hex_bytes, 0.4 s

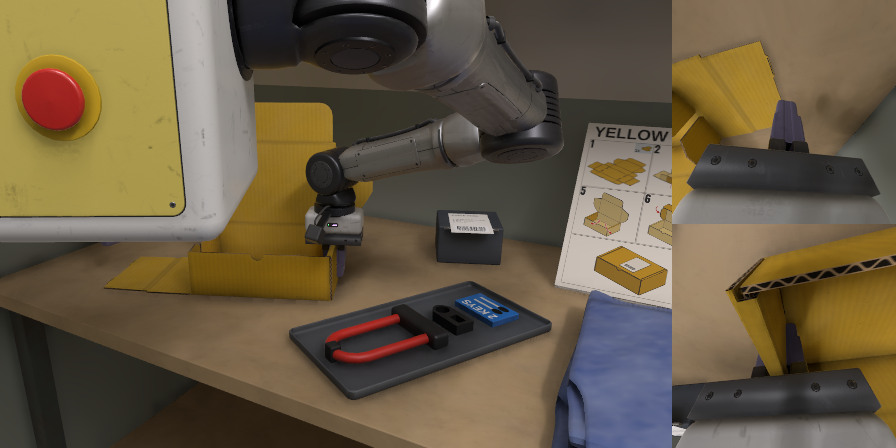R -4 386 928, 0 100 0, -99 0 12, 9. L -409 345 976, 0 100 0, -84 0 55, 0. Base. Camera 417, 0 31 95, 100 1 0

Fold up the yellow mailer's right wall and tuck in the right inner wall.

800800800800800800FFF80D84DA1B80E81245AFFF800800800
